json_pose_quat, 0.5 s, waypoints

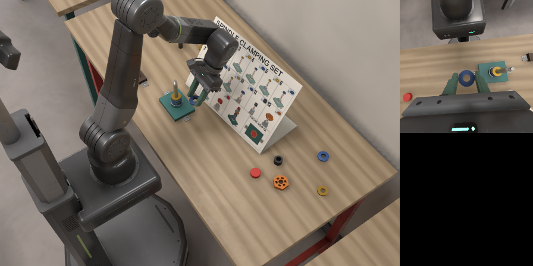R 396 13 1013, -48 1 -87, 4 100 -1, 39. Base. Camera -123 -792 2249, 31 46 -83, 83 -56 0
{"arm": {"position": [0.396, 0.013, 1.013], "rotation": [0.250, -0.020, -0.968, -0.002], "gripper": 0.039}, "base": [0.000, 0.000, 0.000]}

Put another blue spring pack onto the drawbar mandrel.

{"arm": {"position": [0.385, 0.126, 1.031], "rotation": [0.268, -0.031, -0.963, -0.008], "gripper": 0.032}}
